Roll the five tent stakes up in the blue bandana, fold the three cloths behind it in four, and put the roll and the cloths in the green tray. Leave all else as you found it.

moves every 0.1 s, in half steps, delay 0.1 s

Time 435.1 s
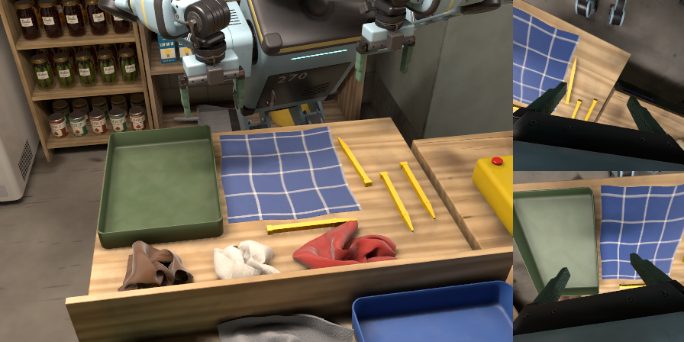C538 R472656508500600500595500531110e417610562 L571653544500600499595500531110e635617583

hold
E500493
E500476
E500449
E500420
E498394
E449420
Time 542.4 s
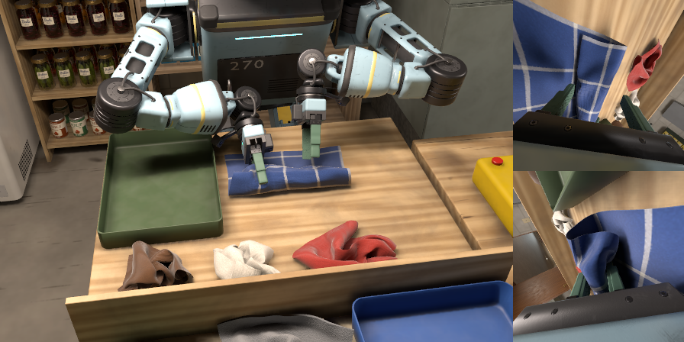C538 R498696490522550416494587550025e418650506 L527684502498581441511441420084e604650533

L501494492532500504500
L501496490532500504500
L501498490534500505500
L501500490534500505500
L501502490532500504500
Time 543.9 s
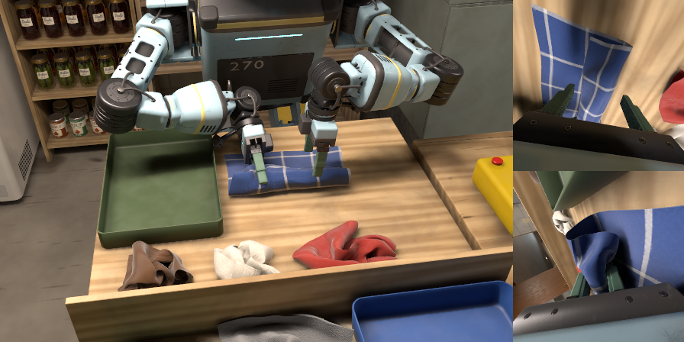C538 R498696490522550416494587550025e418650506 L527684497490599498514500401084e600649530

L500510502
L500522500500500500503
L500526500
L502526502
L502526502
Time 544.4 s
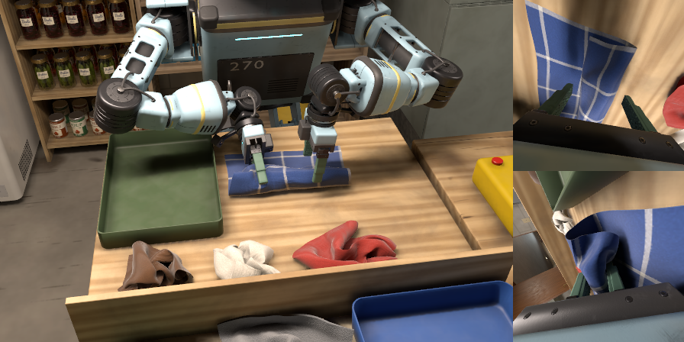C538 R498696490522550416494587550025e418650506 L527689497490599499514500401090e600651531

L500526500
L498526500
L500524500
L500524500
L500522500
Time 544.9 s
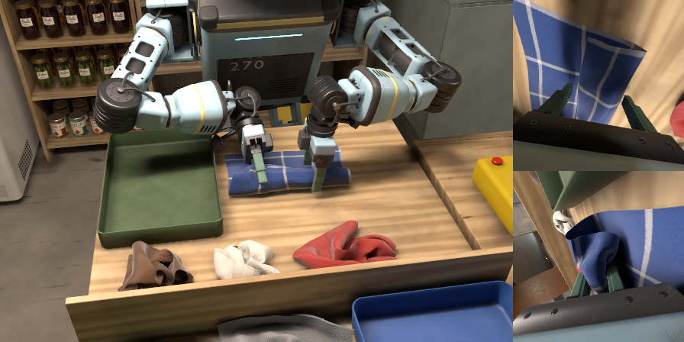C538 R498696490522550416493587550025e418650506 L527696497490599499514500401090e601656532

L500514500
hold
hold
hold
L500500500500500500490
L500500498500500500481
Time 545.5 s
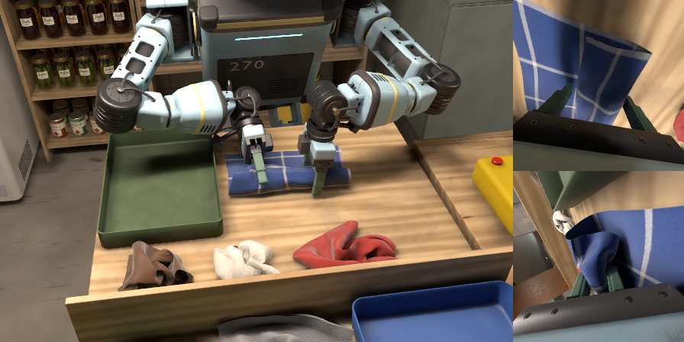C538 R498696490522550416493587550025e418650506 L527698497490599498514500401082e601657532

hold
L500500498500500500490
L501500496
L498500498500500500490
L500500498
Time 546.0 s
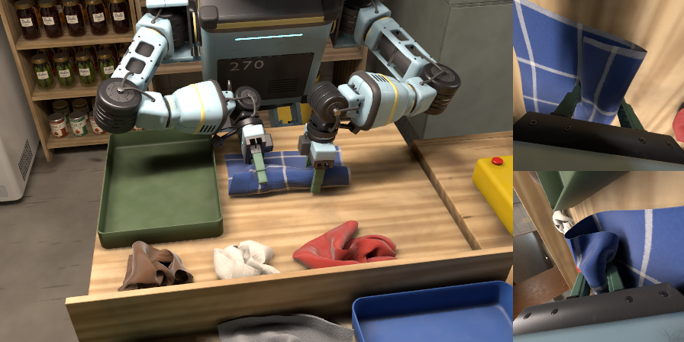C538 R498696490522550416493587550025e418650506 L527698497490599498514500401055e601657532

hold
L500500498
L500500500500500500490
L500500500
hold
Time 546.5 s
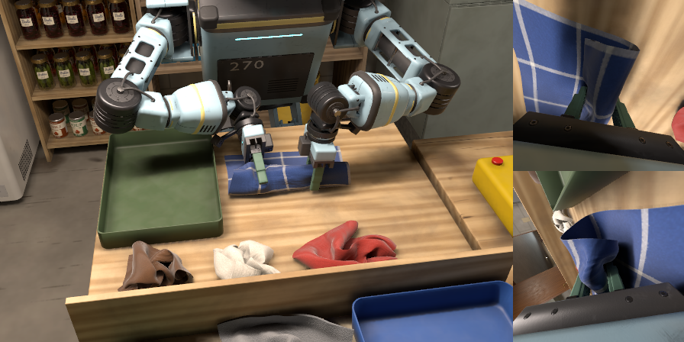C538 R498696490522550416493587549025e417650506 L527698496490599498514500401042e600657532

L500500500500500500490
hold
L500500500500500500490
L500500500500500500490
L500502500500500500490
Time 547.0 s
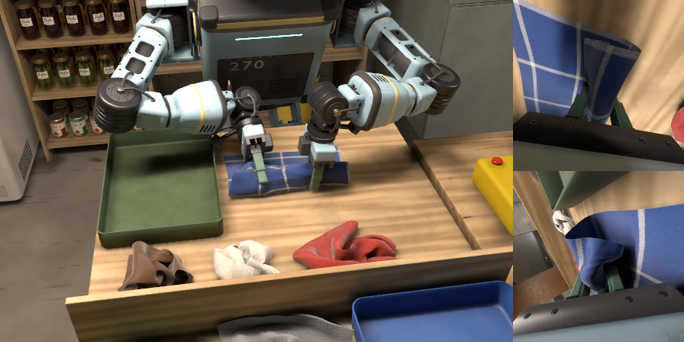C538 R498696490522550416493587549025e418650506 L527698496490599499514500401036e600657532

hold
hold
hold
hold
hold
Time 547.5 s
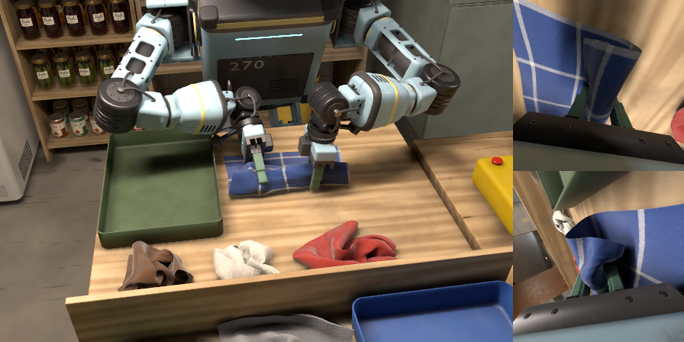C538 R498696490522550416493587549025e418650506 L527698496489599499515500401036e600657532

hold
hold
hold
hold
hold
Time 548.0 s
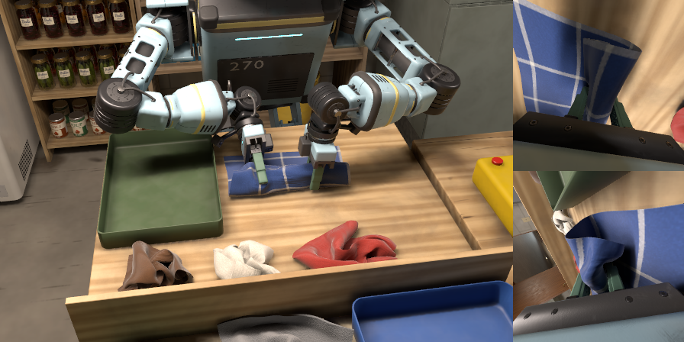C538 R498696490522550416493587549025e418650506 L527698496489599499515500401036e600657532

hold
hold
hold
hold
hold
hold
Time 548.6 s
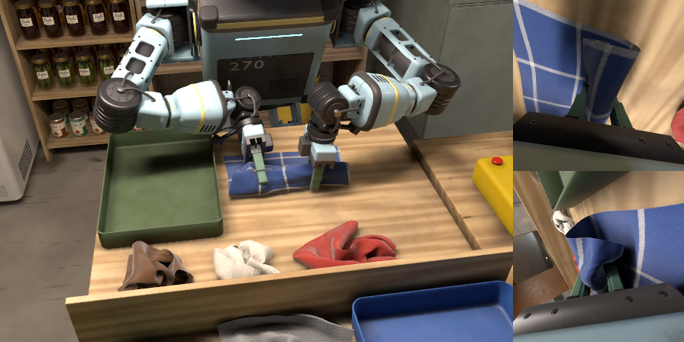C538 R498696490522550416493587549025e418650506 L527698496489599498515500401036e601657532

hold
R500498500500500500510
R500494502500500500517
R499490506
R499488510 L500500500498502500490
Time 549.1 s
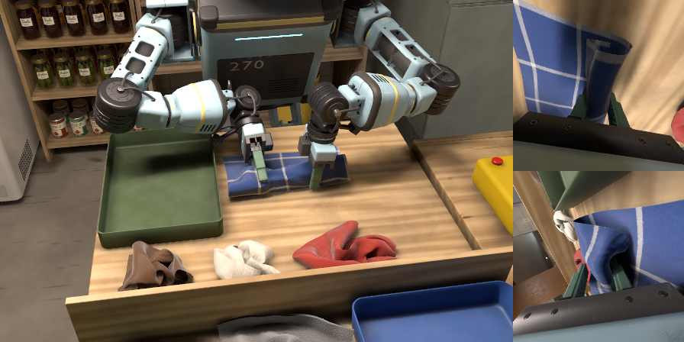C538 R498695490522550416493587549042e418649506 L527698496490599498514500401031e600657532

R498486518504500501500 L500500500500502500490
R496482526510500501540e502486498 L500500500500500500490
R498482530520500503540e502480498 L500502500500500500490
R496482528528500504530e494478499 L500500500500500500490
R497484524532500504500e488478500 L500500498500500500490
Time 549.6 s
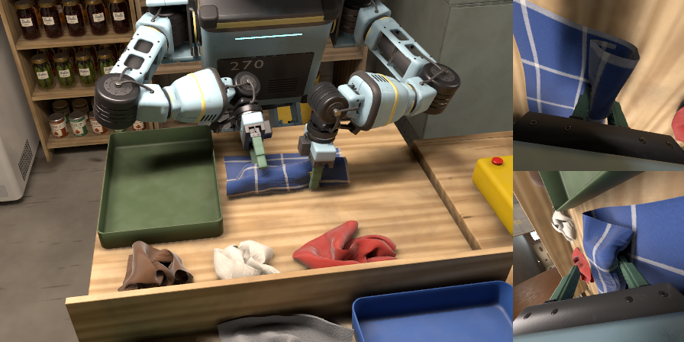C538 R497690496521559422492581558077e418647505 L527698496490599498514500401027e600657532

R498484516534500505500e486474500
R499484508534500505500
R500488502534500505500
R500488498534500505500 L500498500
R501492496534500505500
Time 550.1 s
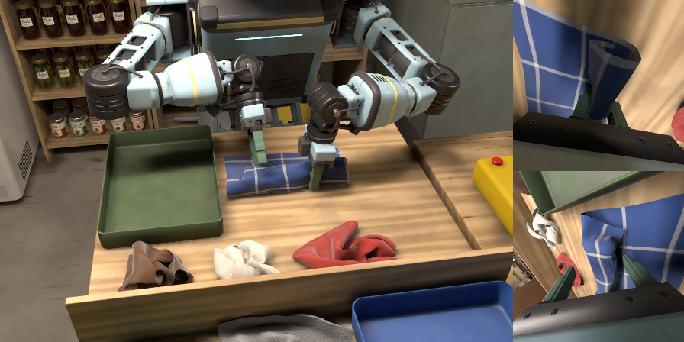C538 R497686499518582446489556582086e414640506 L527698496490599498514500401027e600657532

R501494494534500505500
R499496492534500505500
R501498490534500505500
R501500490534500505500
R501504490534500505500
